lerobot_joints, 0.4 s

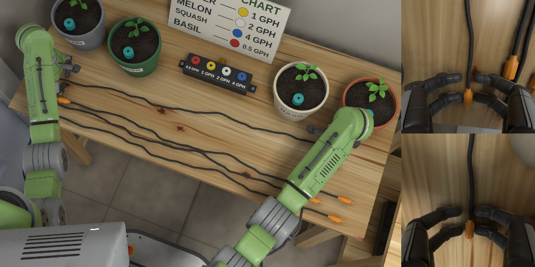R joints 20 27 30 46 46 -129 24, 595 -380 797, 1 0 -100, 100 5 1, 18, tips 18 -17 130, 18 17 131, -18 17 131, -18 -17 130. L joints 28 13 40 55 52 -138 31, 519 432 797, 0 0 -100, -99 -12 0, 17, tips 18 16 130, 18 -17 130, -18 -17 130, -18 17 130. Torso joints 638. Base. Camera 102 -175 2226, 27 10 -96, 36 -93 0
{"right_j1.pos": 19.7, "right_j2.pos": 27.5, "right_j3.pos": 29.8, "right_j4.pos": 46.1, "right_j5.pos": 46.4, "right_j6.pos": -129.0, "right_j7.pos": 23.9, "right_grip.pos": 15, "right_thumb_x.pos": 18.4, "right_thumb_y.pos": -17.0, "right_thumb_z.pos": 130.4, "right_index_x.pos": 18.4, "right_index_y.pos": 17.3, "right_index_z.pos": 130.5, "right_middle_x.pos": -18.4, "right_middle_y.pos": 17.4, "right_middle_z.pos": 130.6, "right_ring_x.pos": -18.4, "right_ring_y.pos": -17.0, "right_ring_z.pos": 130.4, "left_j1.pos": 28.0, "left_j2.pos": 12.9, "left_j3.pos": 40.4, "left_j4.pos": 54.8, "left_j5.pos": 52.3, "left_j6.pos": -137.9, "left_j7.pos": 31.1, "left_grip.pos": 13, "left_thumb_x.pos": 18.4, "left_thumb_y.pos": 15.7, "left_thumb_z.pos": 129.8, "left_index_x.pos": 18.4, "left_index_y.pos": -17.3, "left_index_z.pos": 129.8, "left_middle_x.pos": -18.4, "left_middle_y.pos": -17.3, "left_middle_z.pos": 130.0, "left_ring_x.pos": -18.4, "left_ring_y.pos": 17.4, "left_ring_z.pos": 129.9, "t1.pos": 637.6, "forward.pos": 0.0, "left.pos": 0.0, "turn_left.pos": 0.0}

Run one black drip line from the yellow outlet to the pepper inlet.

{"right_j1.pos": 19.7, "right_j2.pos": 27.5, "right_j3.pos": 29.3, "right_j4.pos": 46.0, "right_j5.pos": 46.1, "right_j6.pos": -128.5, "right_j7.pos": 23.5, "right_grip.pos": 6, "right_thumb_x.pos": 18.4, "right_thumb_y.pos": -12.7, "right_thumb_z.pos": 130.2, "right_index_x.pos": 18.4, "right_index_y.pos": 10.1, "right_index_z.pos": 130.2, "right_middle_x.pos": -18.4, "right_middle_y.pos": 13.0, "right_middle_z.pos": 130.3, "right_ring_x.pos": -18.4, "right_ring_y.pos": -13.1, "right_ring_z.pos": 130.1, "left_j1.pos": 28.0, "left_j2.pos": 13.0, "left_j3.pos": 40.0, "left_j4.pos": 54.8, "left_j5.pos": 52.0, "left_j6.pos": -137.6, "left_j7.pos": 30.9, "left_grip.pos": 6, "left_thumb_x.pos": 18.4, "left_thumb_y.pos": 11.7, "left_thumb_z.pos": 130.4, "left_index_x.pos": 18.4, "left_index_y.pos": -10.9, "left_index_z.pos": 130.6, "left_middle_x.pos": -18.4, "left_middle_y.pos": -10.6, "left_middle_z.pos": 130.8, "left_ring_x.pos": -18.4, "left_ring_y.pos": 12.6, "left_ring_z.pos": 130.9, "t1.pos": 637.0, "forward.pos": 0.0, "left.pos": -0.1, "turn_left.pos": 0.0}
